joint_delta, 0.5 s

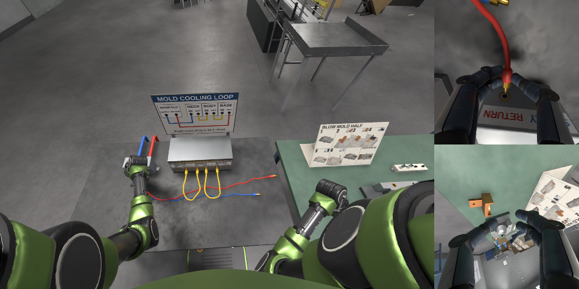R joints 48 -15 119 -37 -93 -41, 278 -565 210, 33 -58 -74, 94 11 34, 30, tips 0 -24 145, 12 23 147, -12 23 147. L joints 19 9 76 -36 -70 -99, 510 420 63, 9 -5 -100, 1 100 -5, 11, tips 0 15 144, 12 -13 146, -12 -13 146. Torso joints 822. Base. Camera 104 -4 977, 57 -3 -82, -6 -100 0

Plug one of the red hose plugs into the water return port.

Rt500500500i500500500m500500500 L491532459496502513490t500472485i500525488m500526486 B500500500
